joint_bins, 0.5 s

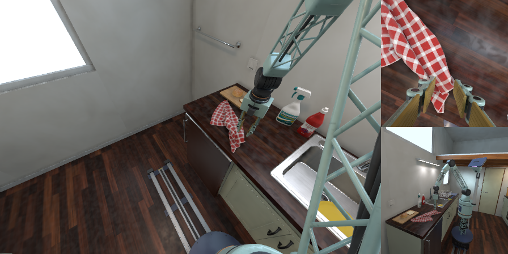R joints -9 35 120 0 25 29, 672 105 268, 1 0 -100, -33 -94 0, 44. Torso joints 220. Base. Head 19 48. Camera 54 235 907, 63 21 -75, 32 -95 0

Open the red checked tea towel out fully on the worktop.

130 132 132 130 121 50 82 128 128 128 128 128 128
